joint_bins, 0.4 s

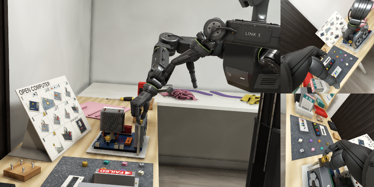R joints 93 9 -115 85 58 -46 70, 564 73 158, 0 0 -100, 90 44 0, 4, tips 5 27 104, 21 50 106, 6 38 59, -8 35 53, -18 34 47. L joints 130 75 -120 113 98 -57 7, 494 295 351, 0 0 -100, -87 50 0, 81, tips 13 10 103, 18 -89 104, 3 -90 105, -11 -90 102, -24 -88 86. Torso joints 745. Base. Camera 844 1241 513, -22 -95 -20, -97 21 6

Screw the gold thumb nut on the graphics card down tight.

128 128 128 128 128 128 128 0 130 130 126 127 127 128 128 128 128 128 128 128 128 128 128 128 128 128 128 128 128 128 255 128 128 128 128 128 128 128 128 128 128 128 128 128 128 128 128 128 128 128
